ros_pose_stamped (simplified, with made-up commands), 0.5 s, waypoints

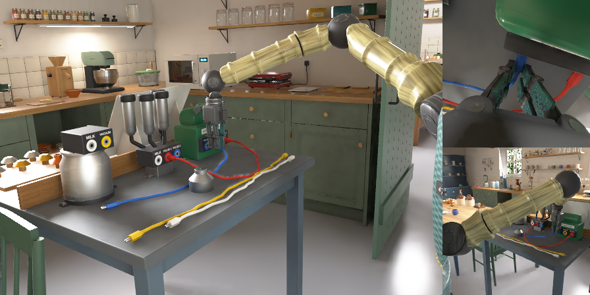R 675 -703 69, 0 1 -100, -58 -82 -1, 16. Camera 626 770 433, 2 -97 -25, -100 -1 -4
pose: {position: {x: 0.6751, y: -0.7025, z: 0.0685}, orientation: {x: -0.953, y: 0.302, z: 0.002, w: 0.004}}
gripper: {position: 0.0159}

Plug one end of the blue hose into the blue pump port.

pose: {position: {x: 0.6831, y: -0.7081, z: 0.0684}, orientation: {x: -0.953, y: 0.301, z: -0.012, w: 0.000}}
gripper: {position: 0.0001}
